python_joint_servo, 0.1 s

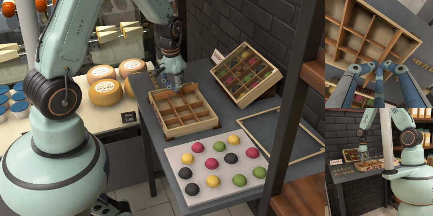R joints -27 21 120 -10 30 -55, 374 188 59, 6 0 -100, -1 100 0, 0, tips 0 -9 146, 6 4 145, -5 4 146. Torso joints 282. Base. Camera 106 -757 732, 17 77 -61, 96 -27 -7
arm.servo_j([-0.469, 0.370, 2.087, -0.182, 0.522, -0.961])
arm.gripper.move(0.000)
arm.move_thumb(0.000, -0.009, 0.146)
arm.move_index(0.006, 0.004, 0.145)
arm.move_middle(-0.005, 0.004, 0.146)
torso.move(0.282)
base.move(0.000, 0.000, 0.000)

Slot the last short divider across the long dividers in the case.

arm.servo_j([-0.470, 0.380, 2.096, -0.190, 0.502, -0.952])
arm.gripper.move(0.030)
arm.move_thumb(0.000, 0.016, 0.129)
arm.move_index(-0.022, -0.012, 0.120)
arm.move_middle(0.024, -0.013, 0.119)
